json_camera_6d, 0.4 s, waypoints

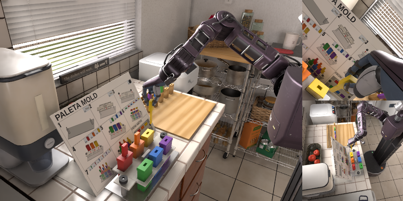R -1 8 847, -4 88 47, -89 -24 38, 7, tips 12 28 104, 20 47 105, 5 49 105, -8 34 48, -18 34 43. Base. Camera 643, 3 -88 -48
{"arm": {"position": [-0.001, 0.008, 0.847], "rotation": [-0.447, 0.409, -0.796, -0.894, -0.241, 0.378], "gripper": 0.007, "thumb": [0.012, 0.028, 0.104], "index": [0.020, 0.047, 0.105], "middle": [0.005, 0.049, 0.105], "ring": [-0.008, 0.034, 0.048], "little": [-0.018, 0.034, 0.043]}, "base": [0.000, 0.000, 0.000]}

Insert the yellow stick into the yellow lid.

{"arm": {"position": [-0.010, 0.036, 0.835], "rotation": [-0.442, 0.407, -0.800, -0.896, -0.243, 0.372], "gripper": 0.000, "thumb": [0.014, 0.045, 0.098], "index": [0.018, 0.038, 0.102], "middle": [0.005, 0.042, 0.102], "ring": [-0.009, 0.034, 0.048], "little": [-0.018, 0.034, 0.043]}, "base": [0.000, 0.000, 0.000]}
